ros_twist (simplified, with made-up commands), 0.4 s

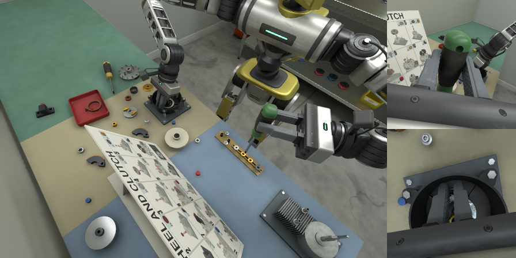R 433 -235 30, 34 -6 -94, -19 -98 0, 8. L 453 131 281, 34 -94 -6, -94 -34 0, 31. Base. Camera 742 152 594, -46 -32 -83, -63 77 5

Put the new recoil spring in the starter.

right_twist: {linear: {x: -0.001, y: 0.002, z: 0.030}, angular: {x: 0.00, y: -0.01, z: 0.00}}
right_gripper: {position: 0.023}
left_twist: {linear: {x: 0.000, y: 0.000, z: 0.000}, angular: {x: 0.00, y: 0.00, z: 0.00}}
left_gripper: {position: 0.000}
cmd_vel: {linear: {x: 0.000, y: 0.000}, angular: {z: 0.000}}
